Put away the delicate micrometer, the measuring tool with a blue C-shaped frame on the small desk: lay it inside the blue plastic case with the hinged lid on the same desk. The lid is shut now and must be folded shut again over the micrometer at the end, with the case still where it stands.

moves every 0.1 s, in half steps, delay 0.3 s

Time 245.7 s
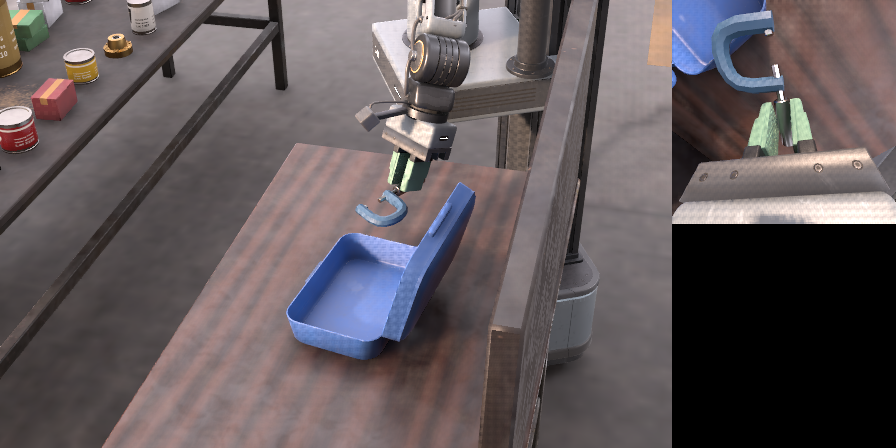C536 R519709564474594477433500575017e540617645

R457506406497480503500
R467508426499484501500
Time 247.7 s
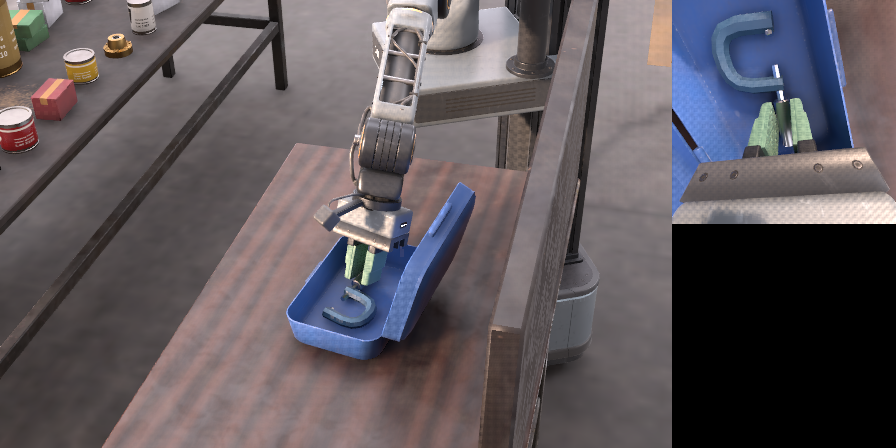C536 R504725532480593470417500556017e531654627

hold
hold
R500500500500500500511
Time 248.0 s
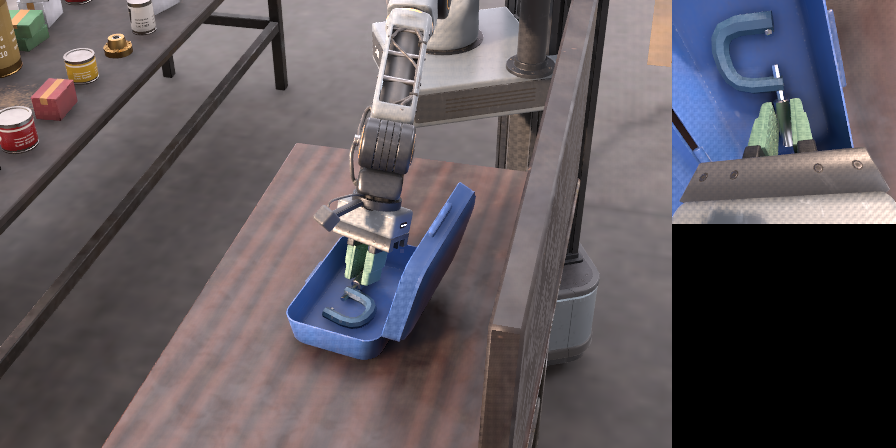C536 R504725532480593470418500557017e531654627

hold
hold
hold
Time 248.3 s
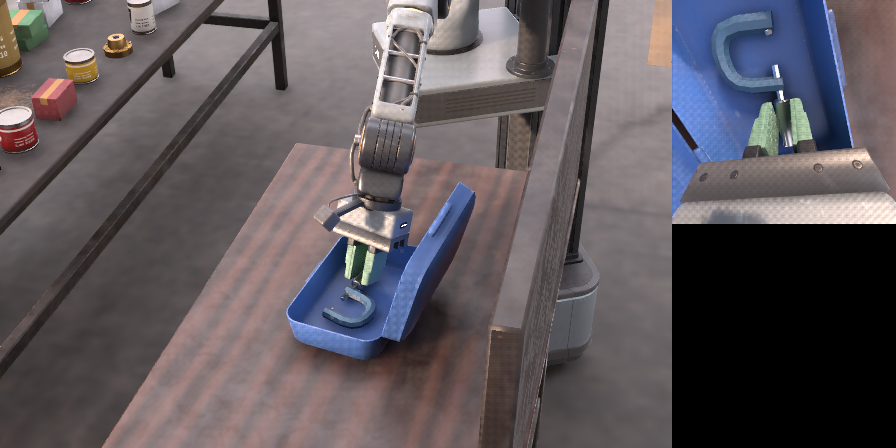C536 R504725532480593470418500557017e531654627

hold
hold
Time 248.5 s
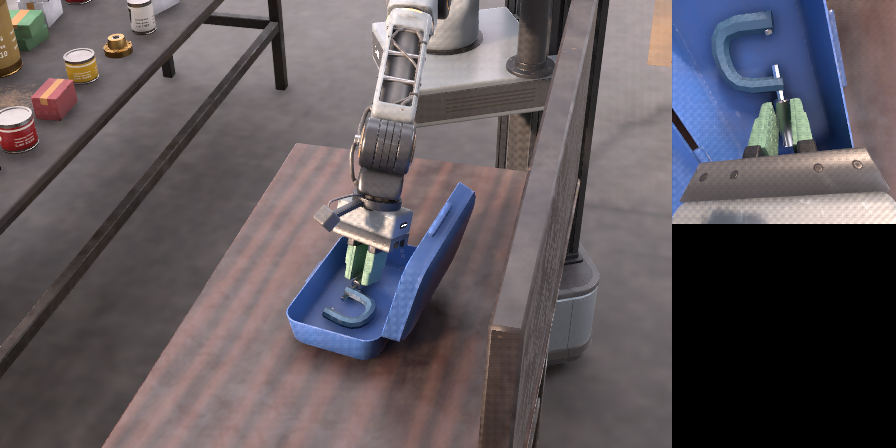C536 R504725532480593470418500557021e531654627

hold
R499488501
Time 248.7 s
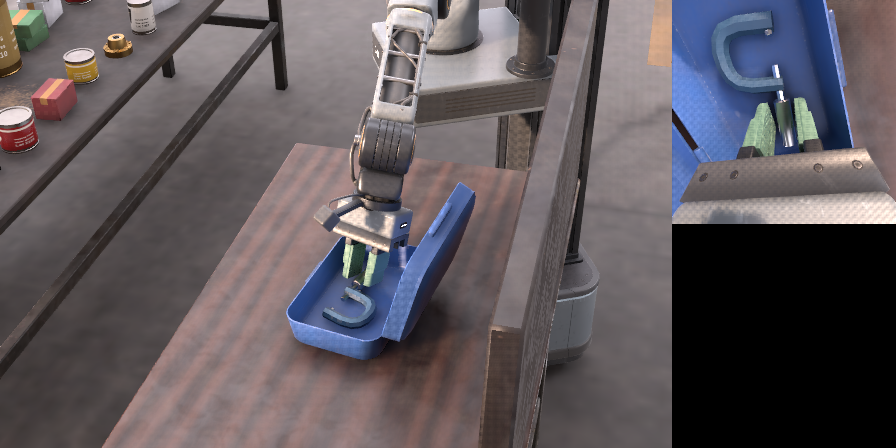C536 R504725532480593470418500557028e531654627

R499476501
R496472502500496500500
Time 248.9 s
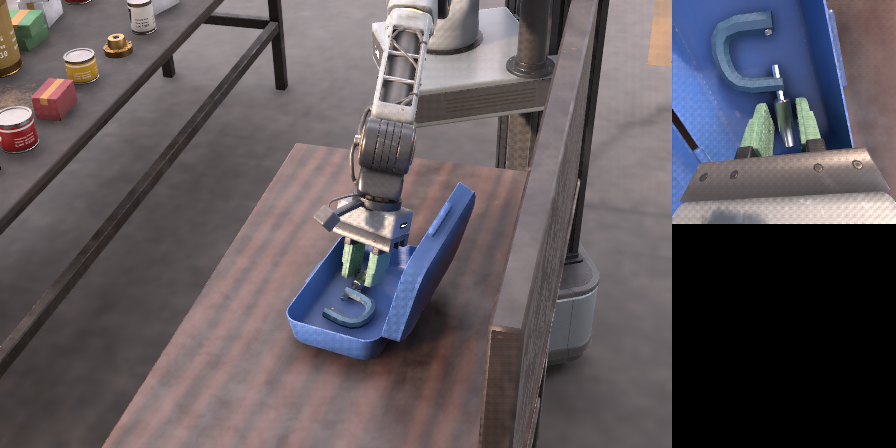C536 R504725532480593470418500557028e531654627

R490476502500490500500
R482486503500482500500
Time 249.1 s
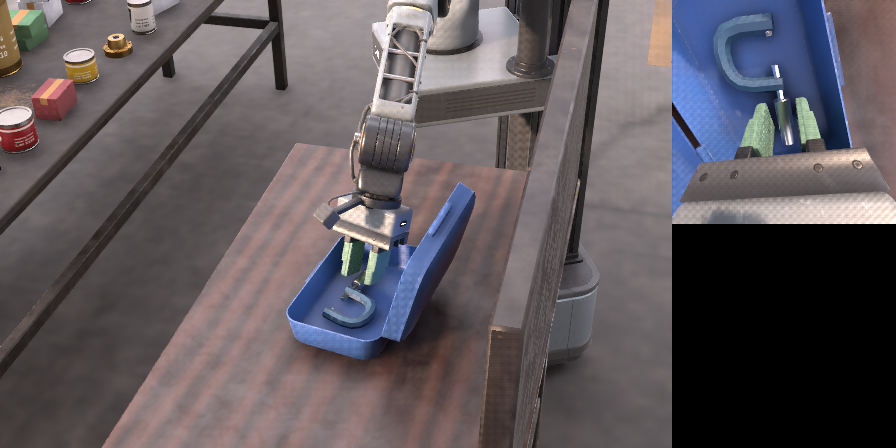C536 R504722532480593470417500556028e531653627

R476494503500474500500
R478500504500478500500
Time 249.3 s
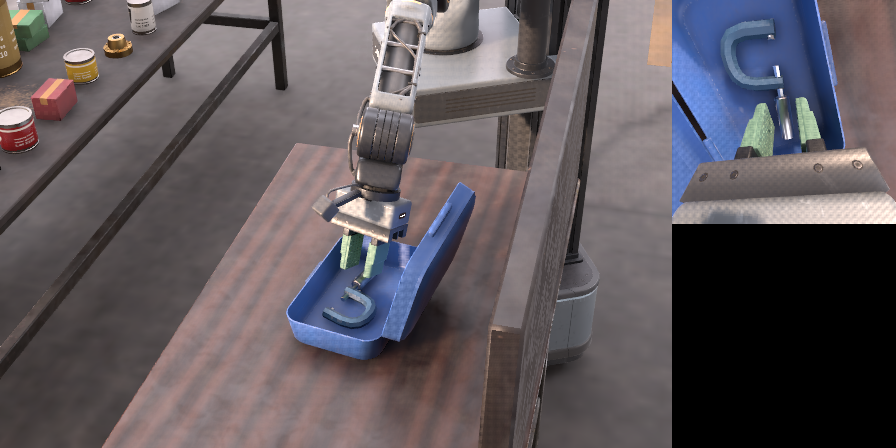C536 R503720533481593470416500554028e531651628

R483500504500486500500
R485500505
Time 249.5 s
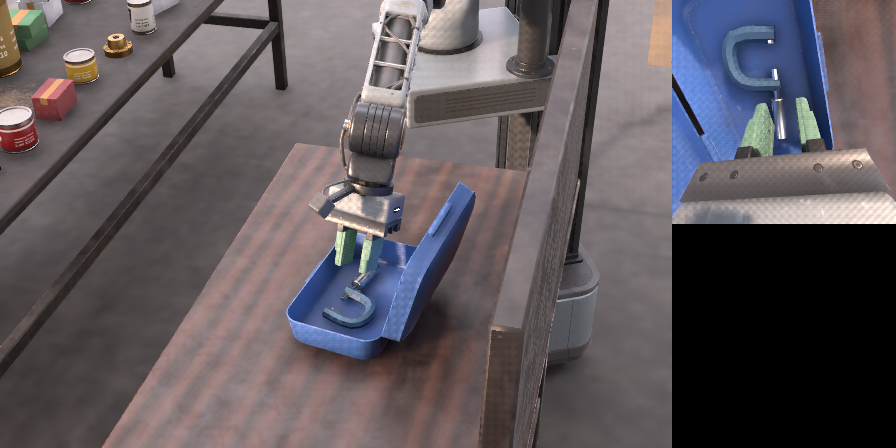C536 R501720533484593468411500545028e529650628

R482500508
R482498508
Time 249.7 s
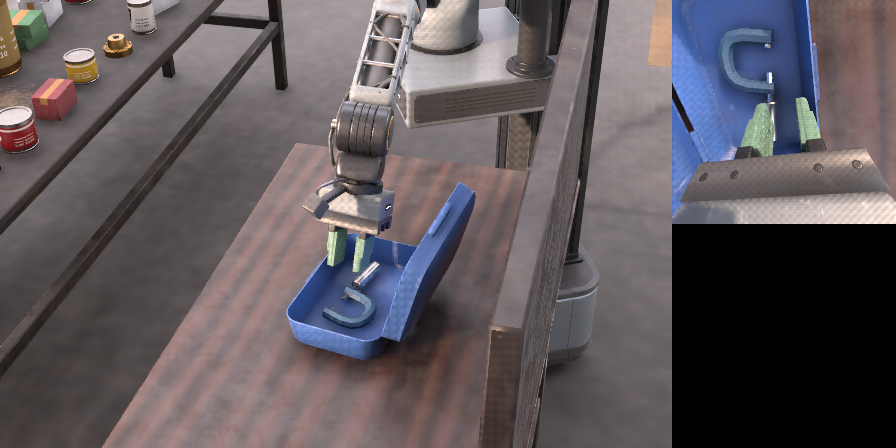C536 R498720533486593467408500540028e527650629

R482500508
R486500507
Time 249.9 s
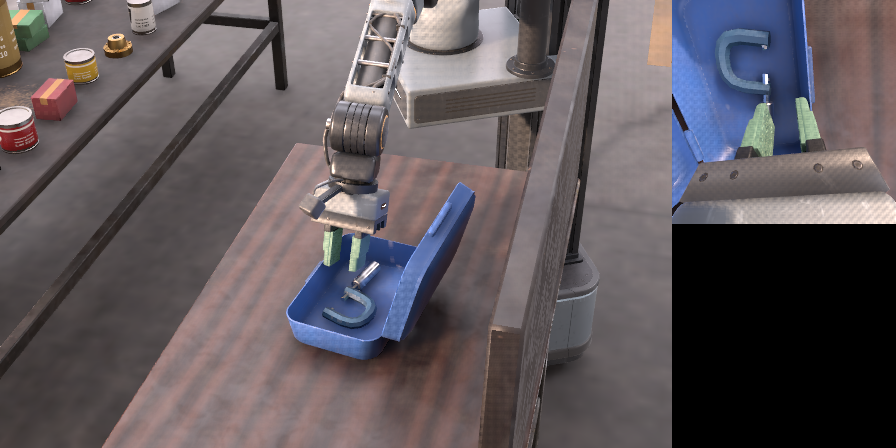C536 R497719534486593467408500540028e526650629

hold
hold
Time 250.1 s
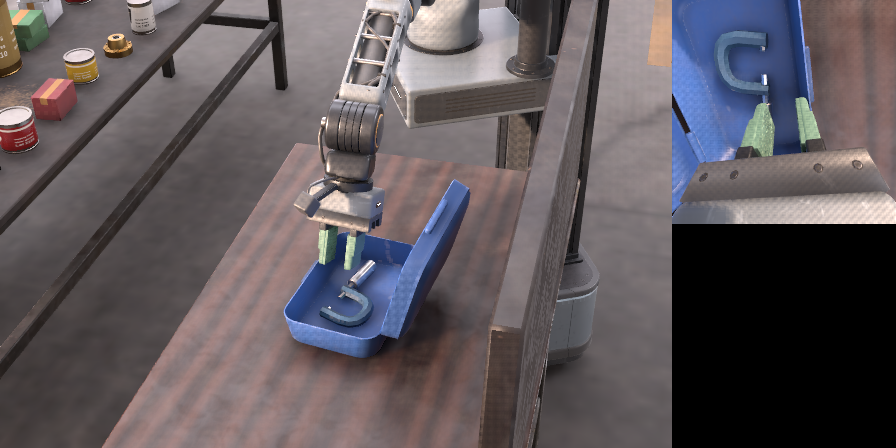C536 R495719535486593467408500540028e526649629

hold
R508486497
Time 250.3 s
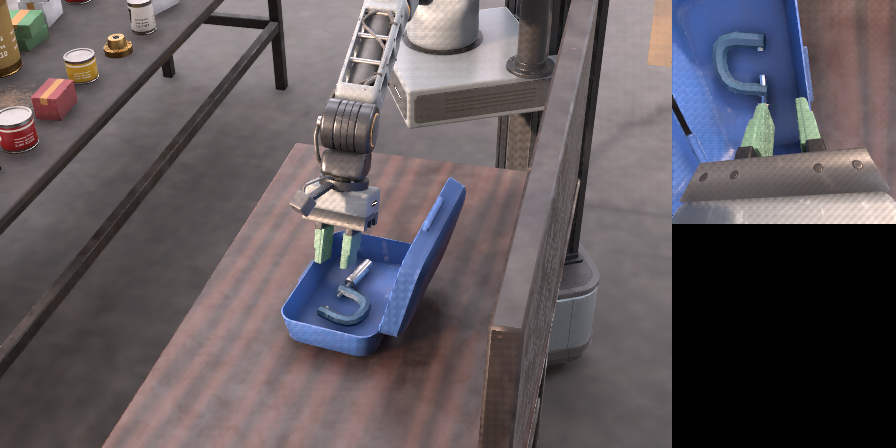C536 R495719535486593467408500540028e525649629

R518468495500500500525
R529442491497500497500
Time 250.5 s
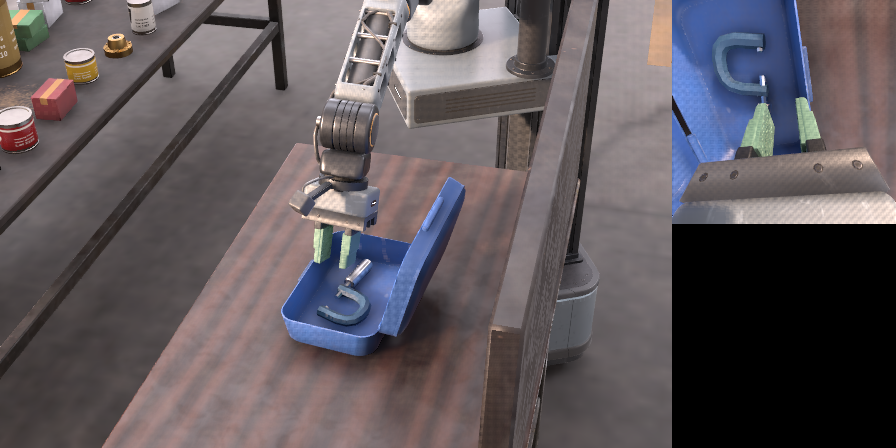C536 R494719535486593467408500540028e525649629

R539424489496500496500
R545416492494500495500
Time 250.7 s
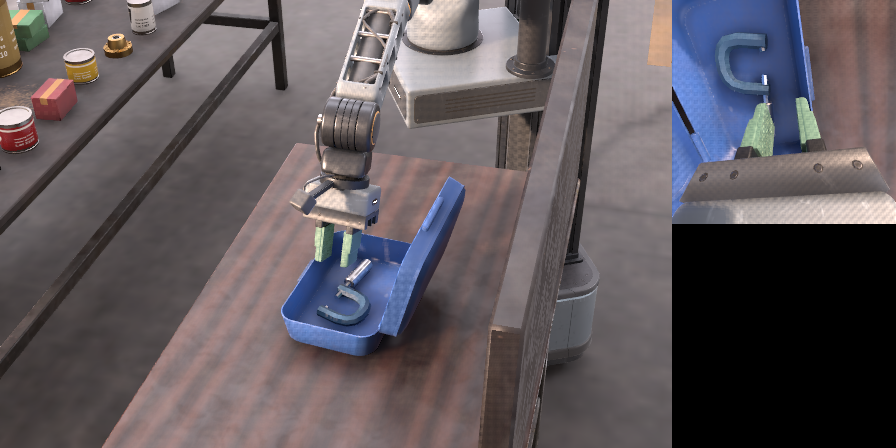C536 R496716535486593467408500540028e526648630

R548412491493498493500
R548410491493498493500
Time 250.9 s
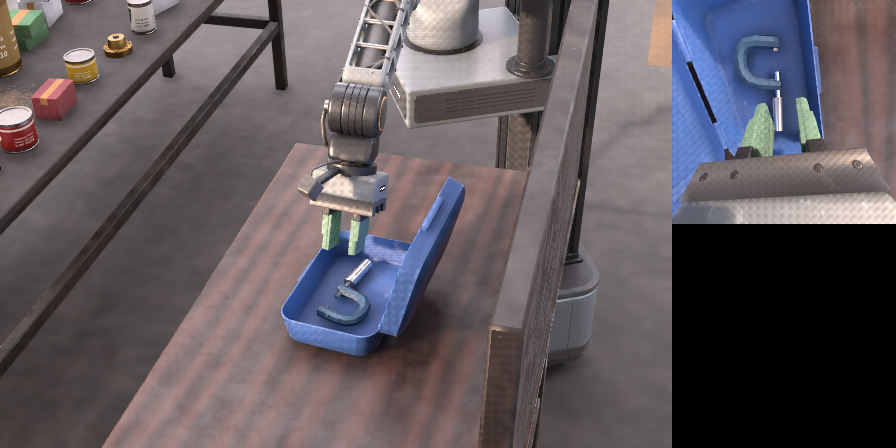C536 R500708533487593465408502540031e528643631

R548412491493500493500
R555416490494500492500
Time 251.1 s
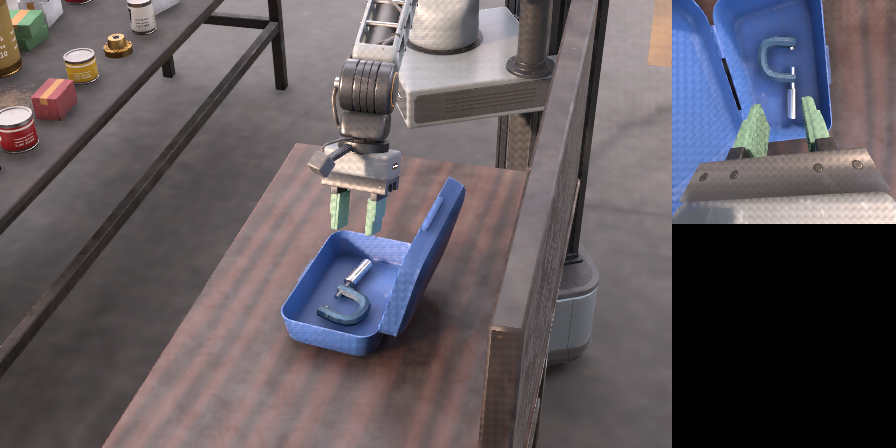C536 R505699532490592463408506539049e530638632

R563424486494498492500
R573442481494498495500
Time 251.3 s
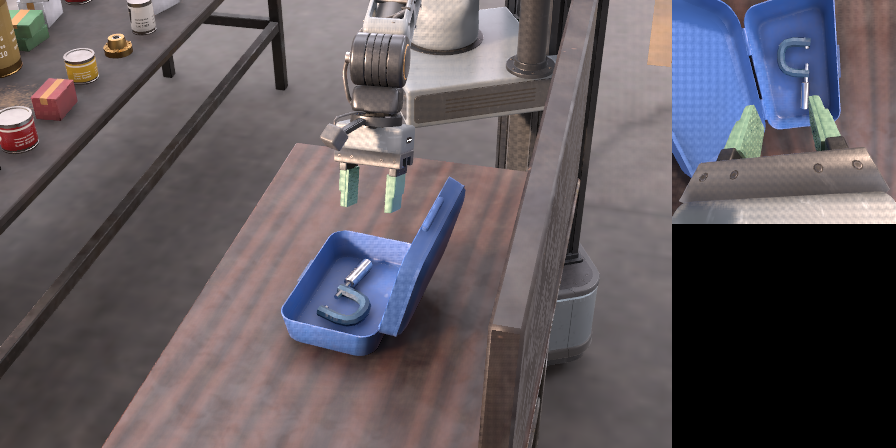C536 R511689531492591460408509539053e533634634

R577460480494498495500
R564484482497498495500
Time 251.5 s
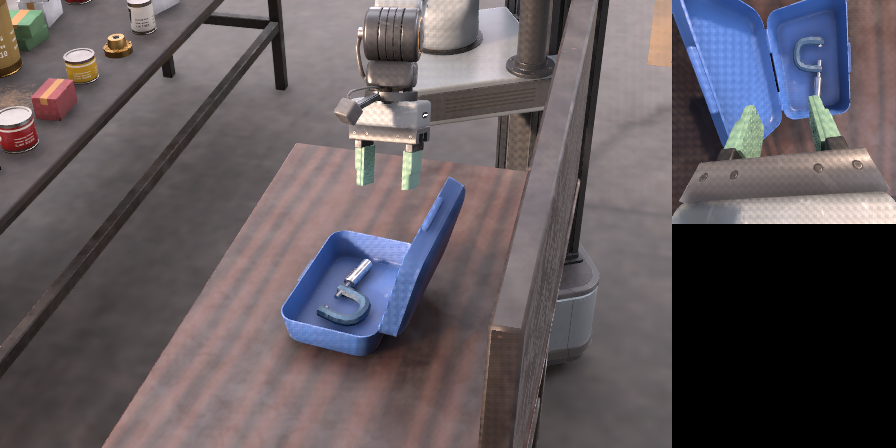C536 R519679530495590457408513538053e535632634

R543500487497500495500
R522506493
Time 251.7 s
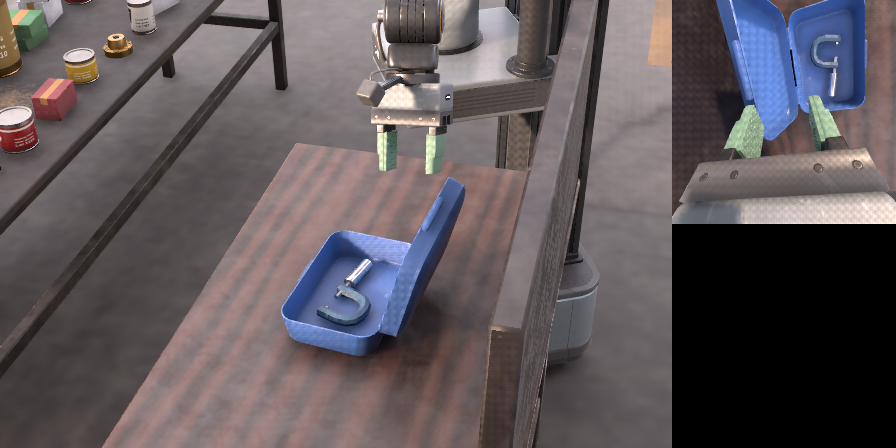C536 R528675527497590456408515537053e538632634

hold
R500500500500498500500
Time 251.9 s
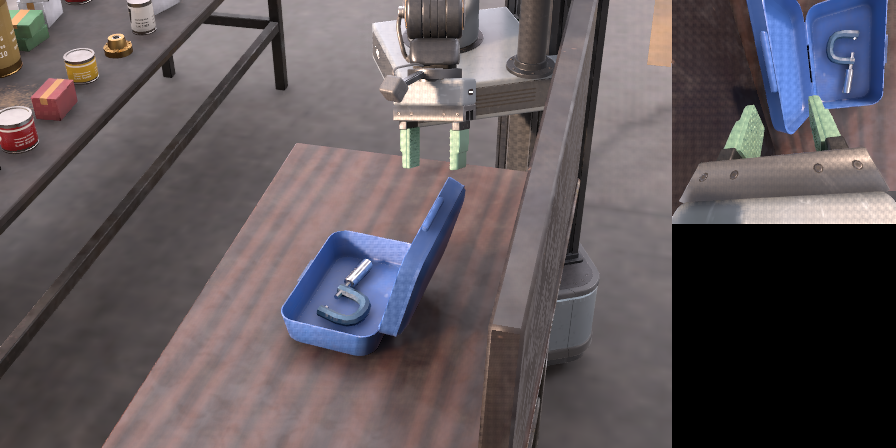C536 R531676526498589455409517537053e540633633

hold
hold
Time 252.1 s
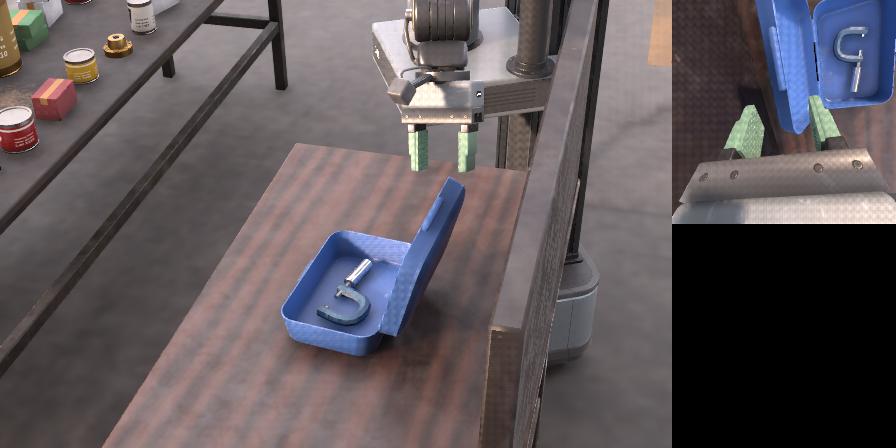C536 R532676526499589455409517537053e541633633

R503518497
R508534494
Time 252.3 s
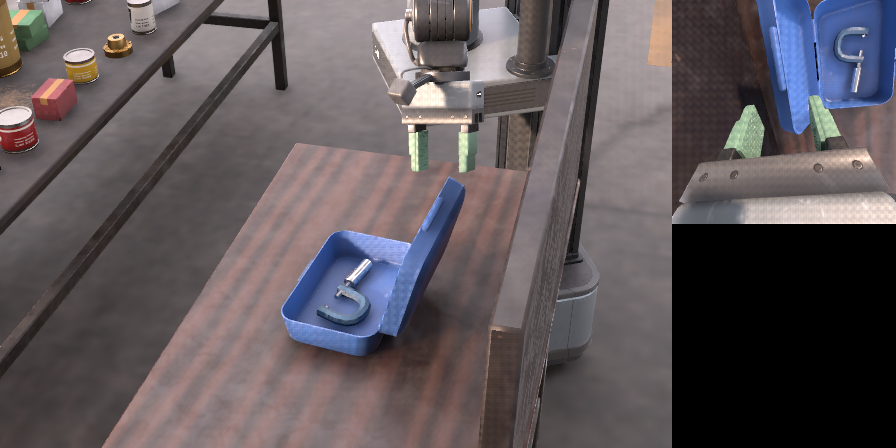C536 R532676526499589455409517537053e541633633

R508546494
R507548495
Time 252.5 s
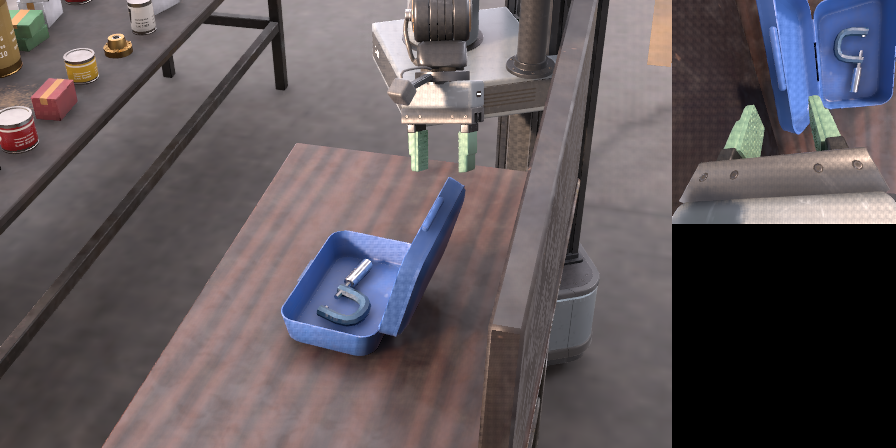C536 R532677526499589455409517537053e541633633

R504546498
R500536500
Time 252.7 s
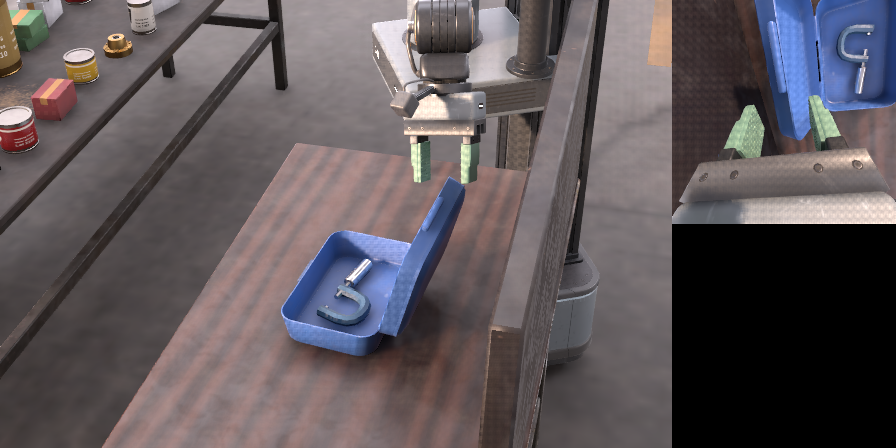C536 R533684525499589455409517537053e541635632

R483510507
R464490514
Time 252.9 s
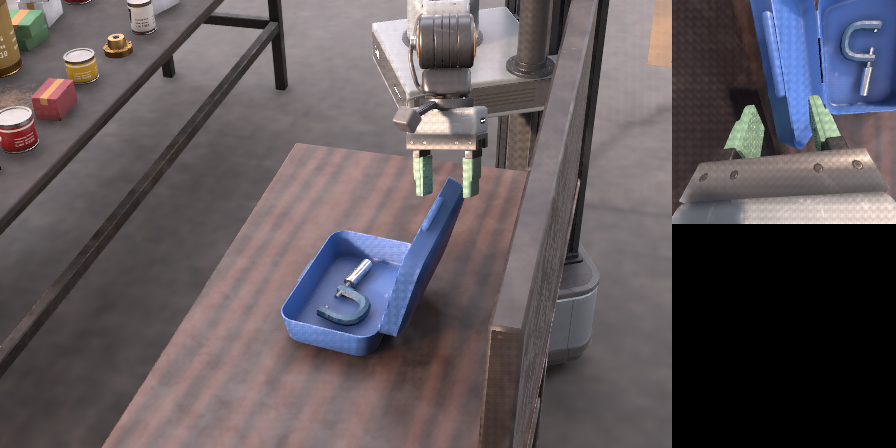C536 R534688525499589455409517537053e541636631

R449478522498500496500
R439480526497500492500
